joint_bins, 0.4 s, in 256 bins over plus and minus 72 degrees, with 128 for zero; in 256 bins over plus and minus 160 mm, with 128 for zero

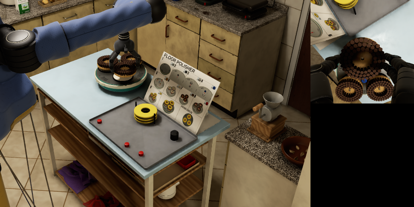R joints 98 32 -114 93 -69 5 23, 816 -195 184, -1 0 -100, -60 80 1, 118, tips 0 -71 177, 15 69 178, -15 69 179. Torso joints 898. Base. Camera -885 -1337 1393, 71 40 -58, 49 -87 1

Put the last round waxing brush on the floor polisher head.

127 120 128 118 128 130 122 172 128 128 128 128 128 128 128 128 128 128 128 128 128
